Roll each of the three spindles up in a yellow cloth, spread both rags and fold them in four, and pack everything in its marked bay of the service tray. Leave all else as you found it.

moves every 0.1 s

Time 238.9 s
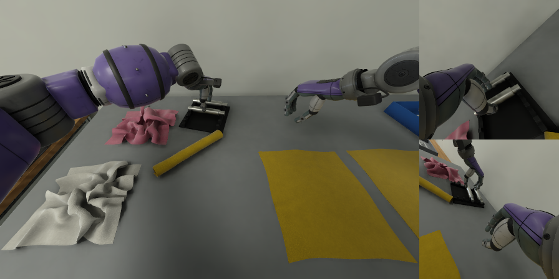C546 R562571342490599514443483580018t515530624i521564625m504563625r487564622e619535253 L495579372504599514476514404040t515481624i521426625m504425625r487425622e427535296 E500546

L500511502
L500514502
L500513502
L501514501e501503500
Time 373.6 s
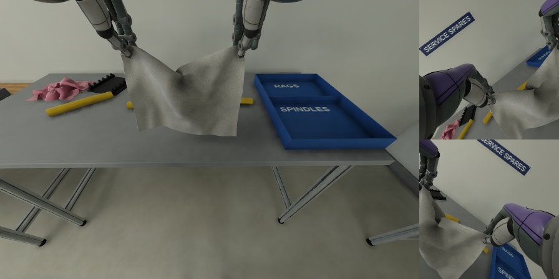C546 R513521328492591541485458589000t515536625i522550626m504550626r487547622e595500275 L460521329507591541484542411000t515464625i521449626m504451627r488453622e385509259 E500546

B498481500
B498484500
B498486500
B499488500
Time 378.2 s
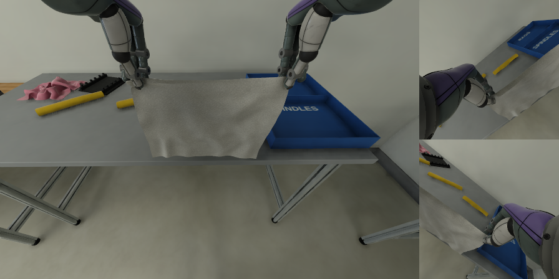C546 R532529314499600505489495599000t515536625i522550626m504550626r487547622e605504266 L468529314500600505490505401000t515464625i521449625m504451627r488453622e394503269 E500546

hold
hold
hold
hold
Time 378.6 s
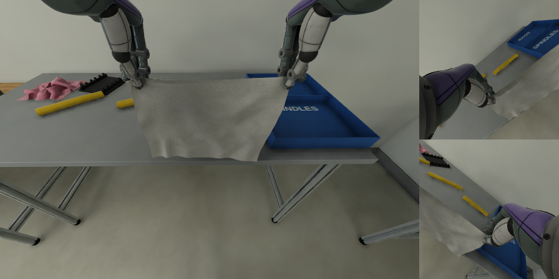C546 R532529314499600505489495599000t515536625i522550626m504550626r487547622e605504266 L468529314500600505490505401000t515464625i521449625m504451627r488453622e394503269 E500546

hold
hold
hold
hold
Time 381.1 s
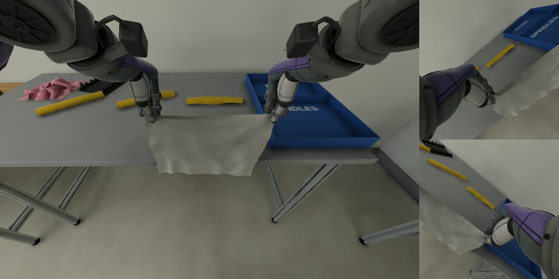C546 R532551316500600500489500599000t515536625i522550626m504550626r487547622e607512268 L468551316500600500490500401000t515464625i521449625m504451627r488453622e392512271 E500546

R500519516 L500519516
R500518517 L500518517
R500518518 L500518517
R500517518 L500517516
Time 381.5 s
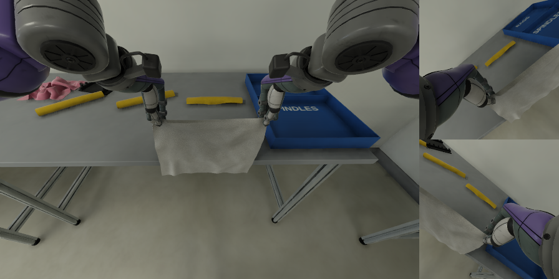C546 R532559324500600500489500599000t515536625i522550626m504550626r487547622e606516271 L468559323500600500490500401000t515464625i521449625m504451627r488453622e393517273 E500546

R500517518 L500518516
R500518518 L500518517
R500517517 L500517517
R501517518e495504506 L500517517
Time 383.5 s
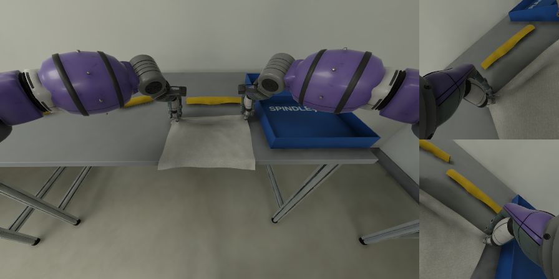C546 R532588367500600499489501599000t515536625i522550626m504550626r487547622e587531289 L468588365500600499490500401000t515464625i521449625m504452627r488453622e410532289 E500546

R500508524e483502509 L500507523e515502509
R500506520 L500506519
R500504514 L500504514
L500503507
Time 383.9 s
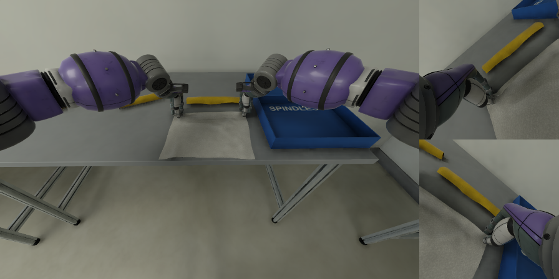C546 R532591375500600499489501599000t515536625i522550626m504550626r487547622e581532292 L468590372500600500490500401000t515464625i521450625m504452627r488453622e416533292 E500546

hold
R501500500
hold
hold
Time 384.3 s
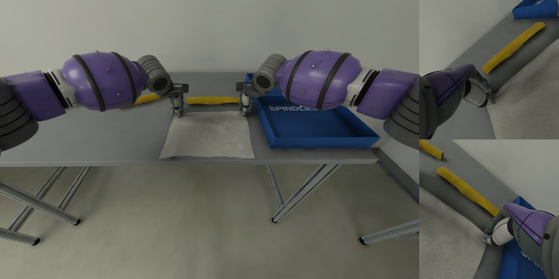C546 R532591376500600500489500599000t515536625i522550626m504550626r487547622e581532292 L468591373500600500490500401000t515464625i521450625m504452627r488453622e416533292 E500546

R500502500 L500502500
R500503501499500500500 L500503500499500500500
R500504501498500500500 L500504501498500501500
R500504500498500499500 L500504501498500501500
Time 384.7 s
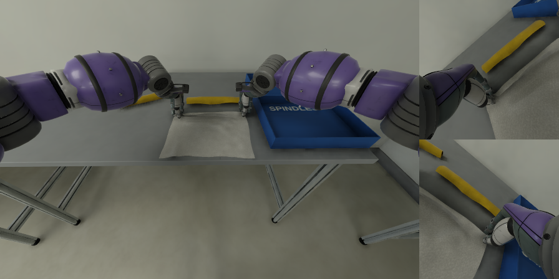C546 R532592376500600498489502599000t515536625i522551626m504550626r487547622e580533293 L468592373500600498490498401000t515464625i521450625m504452626r488453622e417533292 E500546

hold
hold
hold
R500502502t501509497i499495498m500499499r500503500 L500503501t500490497i500503499m500500499r499496501
R500502503t500495500i500510502m499513501r499515502 L499503503t500506500i501487502m499486501r498485502
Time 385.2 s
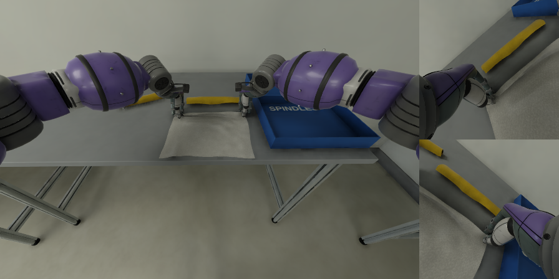C546 R532592376500600498489502599000t515537625i522551626m504550626r487547622e579533293 L468592374499600498490498401000t515464625i521450625m504452626r488453622e417533293 E500546

R500502504t500479500i500529502m500525501r497534502 L499503504t500523500i500471502m499469501r498469501
R500502504t500473499i499527500m500527499r499531500 L500502504t500530499i499468500m500467499r499469500
R500502503t500474498i500521498r501520498 L500502504t500530498i500477498m501474498r501480499
R500502503t500486498i499517496m500512498r502508498 L500502504t500519498i499480497m501482497r502489498
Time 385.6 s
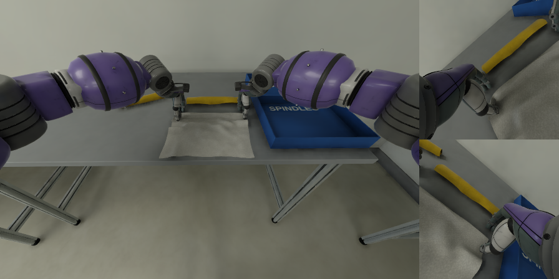C546 R532592377500600498489502599043t515516625i521574627m504575626r486579623e578533294 L468592375499600498490498401049t515486625i521423627m504422626r486422623e419534293 E500546

R500501504t500496500i500514497 L500501504t500505499i500486497m500487497r501492498
R500500504t500501501m500504500r501502499 L500501504t500498501i499489498m500492499r501494499
R500500503i500499501 L500500504i500501500m500501501
R500500503t500502500i500495501 L500500504i500505502m500505502
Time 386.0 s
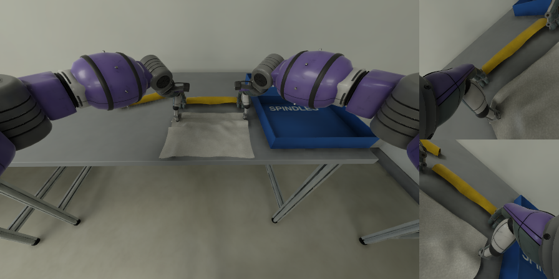C546 R532592379500600498489502599062t515509624i521590623m504583625r487584622e577533294 L468592376499600498490498401075t515496624i521406623m504406624r487412622e420534294 E500546

R500500503i500494502 L500500503t500498500i500506502m500506501
R500501504i500497501 L500500503t499498500i500504501
R500501504 L500501504
R500501503 L500501504
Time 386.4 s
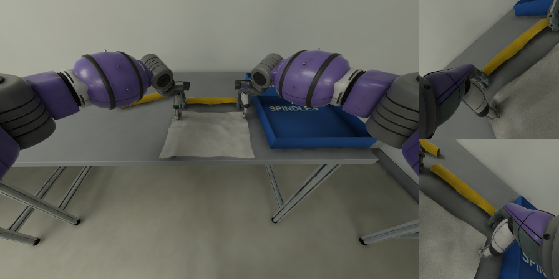C546 R532592380500600498489502599058t515510624i521583625m504583625r488584621e576534294 L467592378499600498490498401066t515494625i521412625m504412625r488412622e421534294 E500546

R500501503 L500501504
R500501504 L500501504
R500501504 L500501504t501500500i501500500
R500501503 L500501504
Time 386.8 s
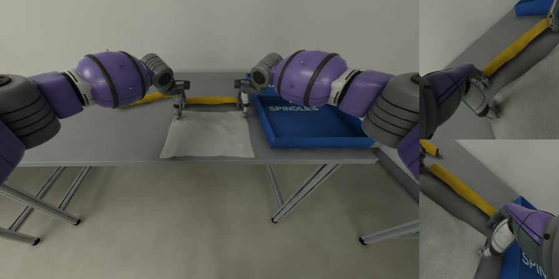C546 R532592381500600498489502599057t515510624i521583626m504583625r488584621e574534295 L468592379499600498490498401065t514494625i521413625m504413625r488412622e423535295 E500546

R500501503 L500501504m499500501
R500501504i500501500 L500501504i500499500
R500501504 L500501504
R500501504 L499501504t500500499m500498500
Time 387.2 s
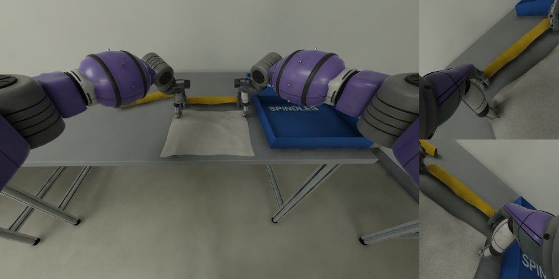C546 R532592383500600498489502599057t515510624i521583626m504583625r488584621e573534296 L467592381499600498490498401065t515494625i521413625m504415625r488412622e424535295 E500546

R500501503i501502499 L500501504
R500501503 L500501504m500497500
Ri500501500
Lt500500501m500497501
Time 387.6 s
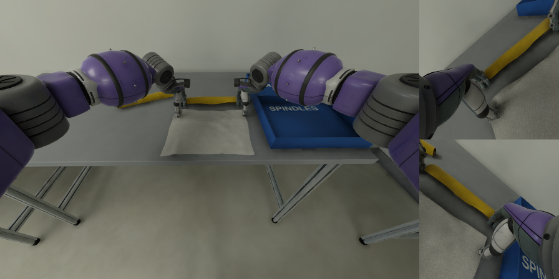C546 R532592384501600498489502599058t515510624i522584625m504583625r488584621e572535296 L467592382499600498490498401066t515494624i521413625m504413625r488412622e425535296 E500546

Ri499499500
Ri500499500
R500500501
hold
R500497500t500506500i500494500m500495500r500494500 L500498500t500496500i500506500m500505500r500505500
R500491500t500512500i500488500m500489500r500489500 L500491499t500490500i500511500m500511500r500511500
R500485495t500504500i500498500m500499500r500494500 L499484495t500489500i500512500m500512500r500512500
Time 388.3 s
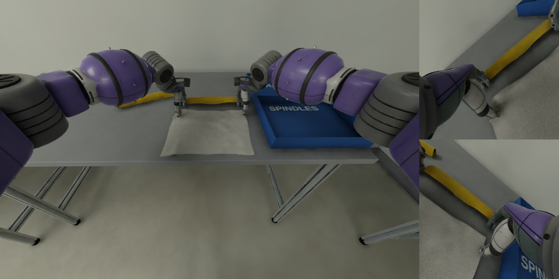C546 R532591384501600498489502599048t515515624i521578625m504578625r488579621e572534296 L467591382499600498490498401057t515490625i521418625m504417626r488417622e425535295 E500546

R500480487501500501500t500508500i500497500m500499500r500495500 L498480488501500499500t500490500i500511500m500511500r500511500e484487495
R500481479502500501500t500501500i500497500m500496500r500497500e523485491 L497482480t500492500i500505500r500505500e477486491
R499485474t500503500m500495500r500496500 L498485475501500500500t500497500i500503500r500503500
R498490472501500500500t500502500i500496500m500495500 L498490472501500500500t500497500
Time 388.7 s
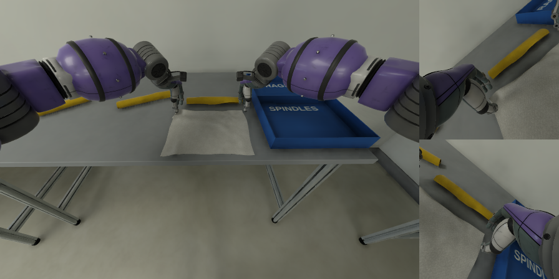C546 R532584376500600500489500599038t515520624i521573625m504574625r488573621e581529292 L467583375500600500490500401036t515479625i521428625m504428626r488427622e417530292 E500546

R498495471t500503500i500499500m500500499 L497495471t500497499i500503499m500502499r500501500
R498497470t500508499i500497500m500499500 L497497470500500500500t499498500i500501500m500501500
R498499468t500501500i500499500 L498499469
R498500467t500504499i500497500m500497500 L498500467m500499500e482496488
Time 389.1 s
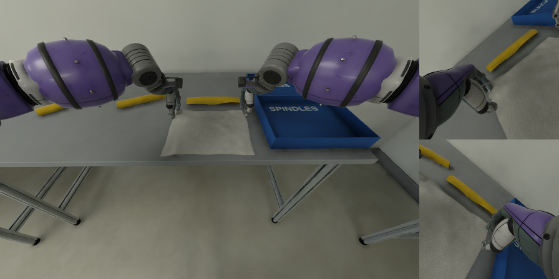C546 R531582363500600501490499599031t515526624i521570625m504573625r488572621e590528287 L466582362500600501490501401033t515477625i521429625m504429626r488428622e407529287 E500546

R498500468t500497500i500501500m500499500 L498500468e482495487
R498500468500500500500e514495489 L498500468500500500500e484497488
R498500468 L498500469e484499487
R498501469 L498501469e486500488
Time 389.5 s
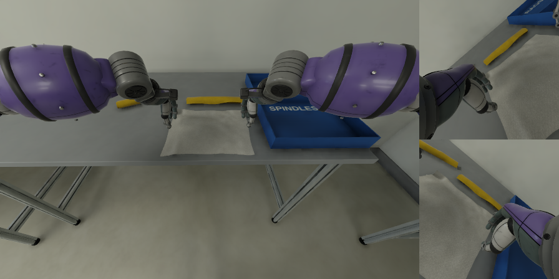C546 R531582351500600502490498599032t515524624i521571625m504571625r488572621e596526282 L465582350500600502490501401033t515477625i521429625m504428625r488428622e399527281 E500546

R498504470 L498504470e488501489
R498507470 L498507470
R499509471 L499509471
R500510474 L499510474
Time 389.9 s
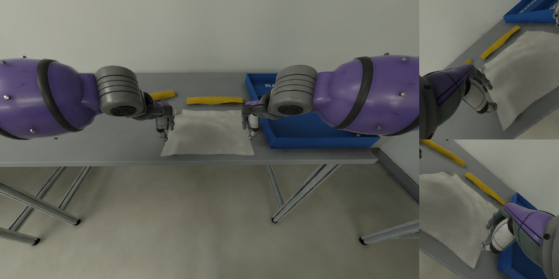C546 R530584337500600502490498599033t515523624i521571625m504571625r488572621e601527278 L464584336500600502490502400033t515477625i521429625m504428625r488428622e394529276 E500546

R499509479 L500509480
R499506487 L500506487
hold
L500501499
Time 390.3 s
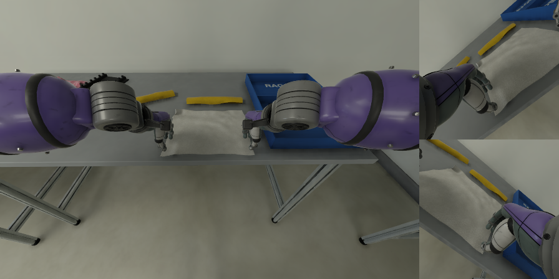C546 R530587331500600501490499599033t515523624i521571625m504571625r488572621e602529277 L464587330500600501490501400033t515477625i521429625m504428625r488428622e392530274 E500546

hold
R500500500 L500500500
R500502500 L500502500
R500506500 L500506500
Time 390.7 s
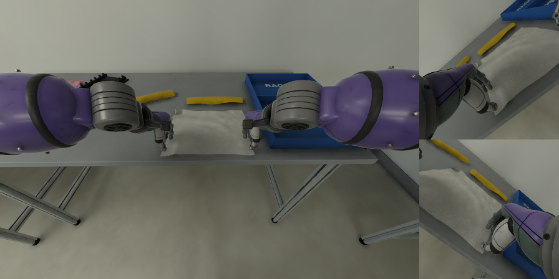C546 R530587331500600501490499599033t515523624i521571625m504571625r488572621e602529277 L464587330500600501490501401033t515477625i521429625m504428625r488428622e392530274 E500546

R500509500 L500509500
R499510500 L500509500
R499510501 L501509501
R500510501 L501510500
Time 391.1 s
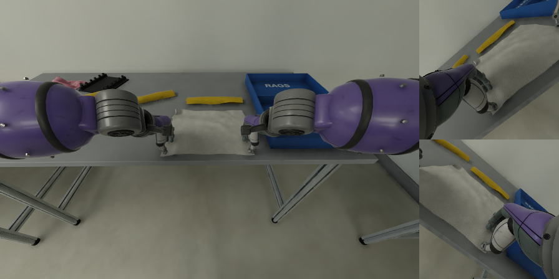C546 R529590331500600501489499599033t515523624i521571625m504571625r488572621e602531277 L464590330500600501490501401033t515477625i521429625m504428625r488428622e393532274 E500546

R500508500 L500508500
L500504500e501498501
Lt501500500
Rt500499501
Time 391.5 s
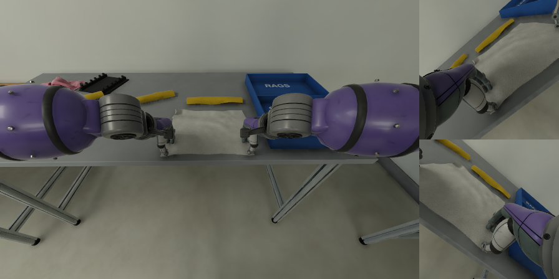C546 R529593331500600501490499599033t515523624i521571625m504571625r488572621e602532278 L464592330500600501490501401033t514477625i521429625m504428625r488428622e393532275 E500546

hold
Rt500503500i500496500m500495500r500495500 Lt501494500i500505500m500505500r500505500
Rt500504500
Rt500505500i500496500m500495500r500495500 Li500505500m500505500r500505500
R500502500i500496500m500495500r500495500 Lt500494500i500506500m500505500r500505500
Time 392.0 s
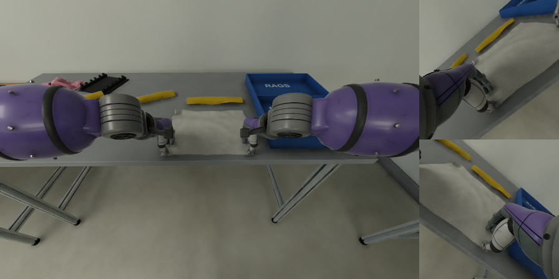C546 R529592331500600501490499599026t515526624i521568625m504567625r488567621e602532278 L464592330500600501490501400025t515473625i521434626m504433625r488433622e393532275 E500546

Rt500504500i500496500m500495500 Lt500495500m500505500r500505500
Rt500504500i500496500m500495500r500495500 Lt500495500i500506500m500505500r500505500
Rt500505500i500495500m500495500r500495500 Lt500494500i500506500m500505500r500505500
Ri500495500m500495500r500495500 Lt500494500i500506500m500505500r500505500
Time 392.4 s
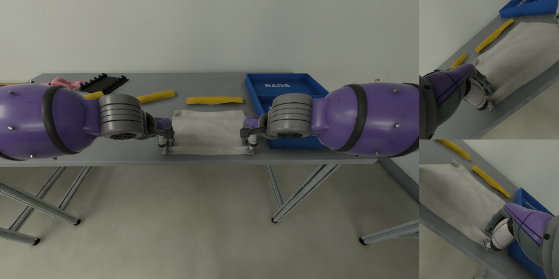C546 R529592331500600501490499599018t515529624i521563625m504562625r488562621e602532278 L464592330500600501490501401015t515469625i521439626m504438625r488438622e393532275 E500546

Rt500505500i500495500m500495500r500495500 Lt500494500i500506500m500505500r500505500
Rt500505500i500495500m500495500r500495500 Lt501494500i500507500m500505500r500505500
Rt501505500i500495500m500495500r500495500 Lt501494499i500507499m500505500r500505500
Rt501505500i500495500m500495500r500495500 Lt501493499i500508498m500505500r500505500
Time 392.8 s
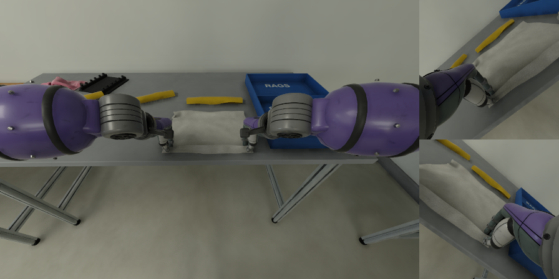C546 R529592331500600501490499599005t515535624i521556625m504555625r488555622e602532278 L464592330500600501490501401001t515463625i522447626m504445625r488445622e393532275 E500546

Rt500505500i500495500m500495500r500495500 Lt500492499m500505500r500506500
Rt500505500i500495500m500495500r500495500 Lt500498499i499503499m500506500r500506500
Rt500506500i500494499m500494500r500495500 Lt500496499m500501500
Ri500493498 Lt501491498i499507498m500502499
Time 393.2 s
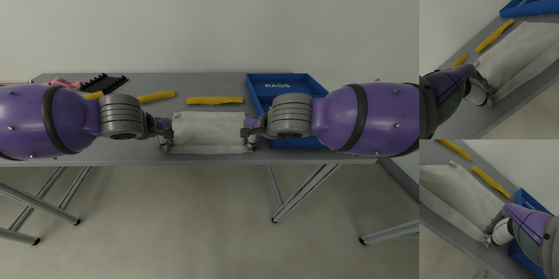C546 R529592331500600501490499599000t515537625i521552626m504550626r488549622e602532278 L464592330500600501490501401000t514462625i521448626m504450626r488452622e393532275 E500546

Rt501509497i499494498m500497498 Lt501487496i499509497m500502498
Rt501514495i499492497m501496497
R501503500500500500500i499491497m501495497 Lt501487496
hold
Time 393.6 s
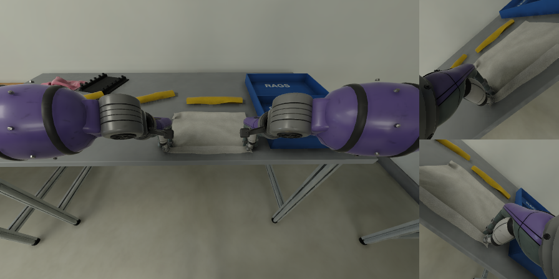C546 R529592331500600501489499599000t515538625i522551626m504550626r488547622e602532278 L464592330500600501490501401000t514461625i522449626m503450625r488453622e393532275 E500546

Rt501514496
hold
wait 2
R500497502 L499497502500500500500
R501491503501500500500e500491500 L499491504501500500500
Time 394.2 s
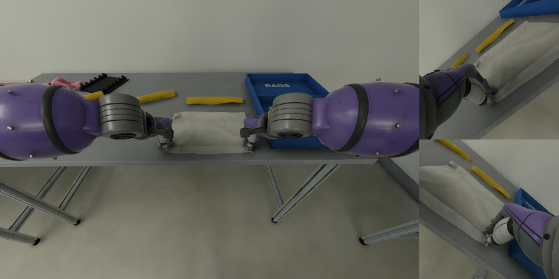C546 R529592331500600501489499599000t515538626i522551626m504550626r488547622e602532278 L464592330500600501490501401000t515461625i522448626m503450625r488453622e393532275 E500546

R501482506e501489499 L499482507
R501476508502500500500e499488500 L499476509502500500500
R501474512502500500500 L499474512503500500500
R501477515503500500500 L499477514503500500500
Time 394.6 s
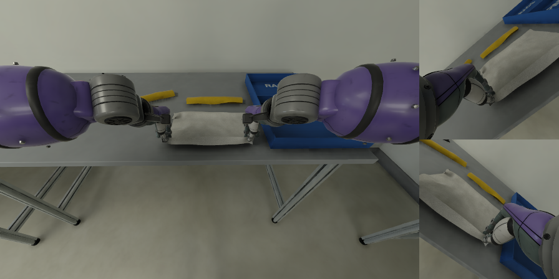C546 R529584334500600504489496599000t515538626i522551626m504549626r488547622e602527278 L464584333500600504490504401000t515461625i522448626m503450625r488453622e393528275 E500546

R500478517503500501500 L500478517503500500500
R500479518503500500500 L500479519503500500500
R501479519503500500500 L499479520503500499500
R501479520504500500500 L499479520503500499500
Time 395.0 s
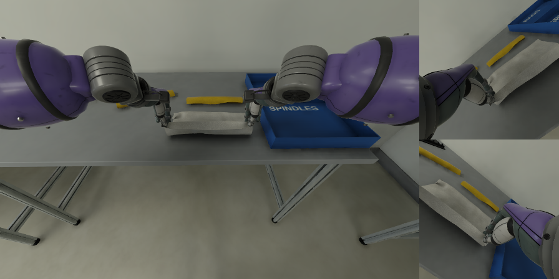C546 R530574342499600508489492599000t515538626i522551626m504549626r488547622e600524279 L464573342501600508490508401000t515461625i522448626m503450625r488453622e394525276 E500546

R500480519504500501500 L500480519503500500500e505489504
R500479520504500501500 L500479519504500500500
R501479520503500500500 L500479520504500500500
R500480519503500500500 L499481519503500500500
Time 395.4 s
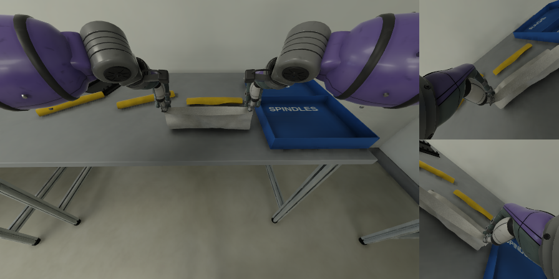C546 R530567350498599513489487599000t515538626i522551626m504549626r488547622e598521280 L464567349501599513490513401000t515461625i522448626m503450625r488453622e397522278 E500546

R500479520504500500500 L499479520504500500500
R501480519504500500500 L500480519504500499500
R500480519503500500500e493492504 L500479519504500499500
R500479520503500501500e492490504 L499479520503500500500
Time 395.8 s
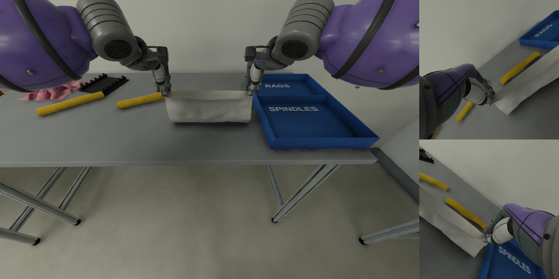C546 R529557359498598518489482598000t515538626i522551626m504549626r488547622e595518282 L464556359502598518490518402000t515461625i522448626m503450625r488453622e400520280 E500546

R500480519504500501500 L499480519503500500500e508492505
R501479520504500500500 L500479520504500500500e509490505
R501480519504500500500 L500480519504500500500
R500481519503500500500 L500481519503500500500
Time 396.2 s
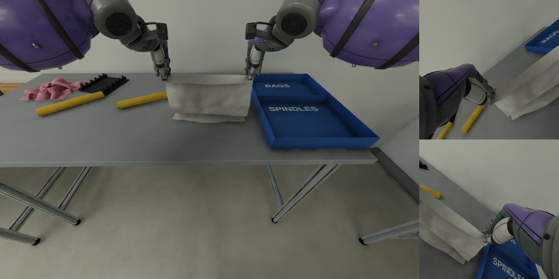C546 R529548368497597522489477597000t515538626i522551626m504549626r488547622e591515284 L464548367502597522490522403000t515461625i522448626m503450625r488453622e404516283 E500546

R500479519504500500500 L500479520504500499500
R500479519504500500500 L499479520504500499500
R501479519503500501500 L500480519504500500500
R501479520503500501500 L500479519503500500500
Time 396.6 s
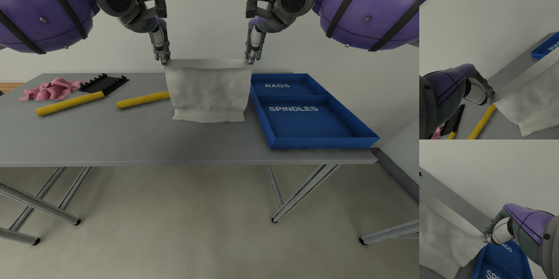C546 R530539376497596527490473596000t515538626i522551626m504549626r488547622e586512287 L464539376503596527490527404000t515461625i522448626m503450625r488453622e408514285 E500546

R500479519504500500500 L500479519503500500500
R500479519504500500500 L499479519504500500500
R500479519503500500500 L499479518504500500500
R501480518503501500500 L500480518503500499500e515491505
